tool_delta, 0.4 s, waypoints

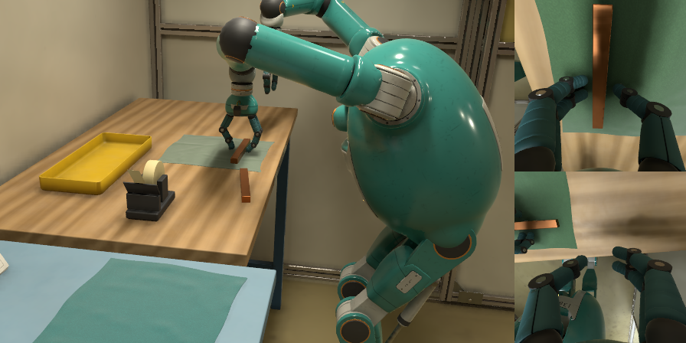R 46 352 1646, -1 100 0, 19 1 98, 34, tips 0 -27 145, 12 25 146, -12 25 146. L -32 480 1459, 0 100 0, -98 0 19, 34, tips 0 26 145, 12 -25 146, -12 -25 146. Base. Camera 1364, 1 36 93, 100 -3 0

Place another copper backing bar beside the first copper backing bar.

R500500500500500500501t500500500i500500500m500500500 L560484451500500494501t500500500i500500500m500500500 B500500500
